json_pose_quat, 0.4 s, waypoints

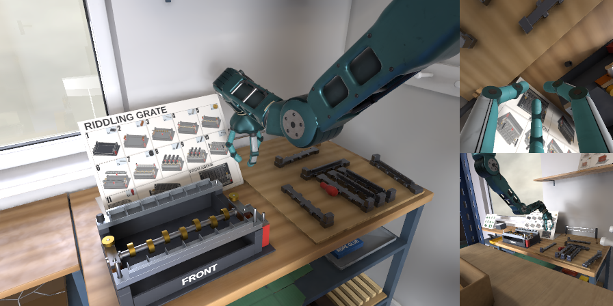R 571 135 126, 1 -1 -100, -61 79 -1, 31, tips 0 -24 152, 20 12 152, -21 12 153. Base. Camera -205 324 562, 87 -15 -46, -18 -98 -1
{"arm": {"position": [0.571, 0.135, 0.126], "rotation": [0.002, -0.321, 0.947, -0.004], "gripper": 0.031, "thumb": [0.000, -0.024, 0.152], "index": [0.020, 0.012, 0.152], "middle": [-0.021, 0.012, 0.153]}, "base": [0.000, 0.000, 0.000]}

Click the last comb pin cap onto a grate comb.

{"arm": {"position": [0.564, 0.140, 0.130], "rotation": [0.008, -0.362, 0.932, 0.000], "gripper": 0.030, "thumb": [0.000, -0.023, 0.152], "middle": [-0.020, 0.012, 0.152]}, "base": [0.000, 0.000, -0.001]}
